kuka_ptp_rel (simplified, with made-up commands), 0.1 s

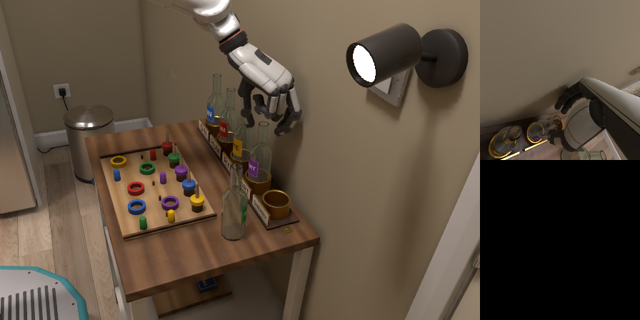R joints 9 34 76 -43 49 38, 796 -175 202, -1 -2 -100, 75 -66 1, 51, tips 21 30 176, 34 103 178, 9 102 178, -14 56 93, -31 56 85. Torso joints 464. Base. Camera 364 -945 690, 36 75 -56, 91 -40 5

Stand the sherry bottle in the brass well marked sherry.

PTP_REL {A1 1.14, A2 -1.30, A3 0.71, A4 3.68, A5 -1.34, A6 -5.40}
